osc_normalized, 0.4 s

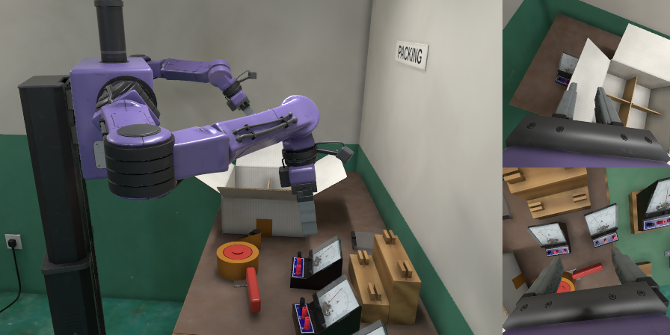R 407 -392 226, 16 -7 -98, -39 -92 1, 87. L 509 289 281, 60 -13 -79, -20 -98 1, 34. Base. Camera 62 -1099 601, 28 90 -32, 96 -29 1

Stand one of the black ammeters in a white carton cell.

[-0.110, -0.585, -0.088, 0.029, 0.045, -0.018, -0.85, 0.000, 0.000, 0.000, 0.000, 0.000, 0.000, 0.27, 0.000, 0.000, 0.000]
